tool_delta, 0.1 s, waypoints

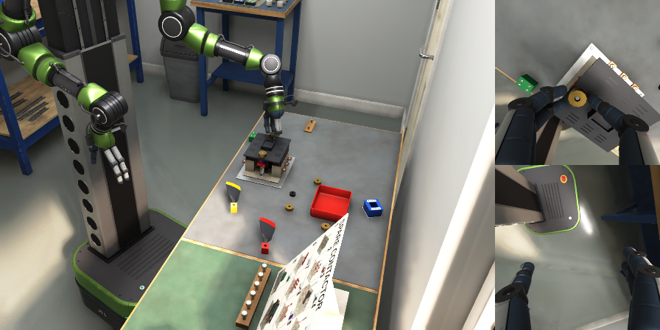R -407 843 1144, 3 100 -4, 77 -4 -64, 126, tips 0 -75 146, 12 74 147, -12 74 147. L 108 870 1407, -2 100 6, 28 6 -96, 30, tips 0 24 145, 12 -23 146, -12 -23 146. Base. Camera 1732, 1 58 81, 100 -2 0

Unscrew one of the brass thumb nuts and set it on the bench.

R500500500500501500500i500500500m500500500 L500501500499507627499t500499500i500500500m500501500 B500500500
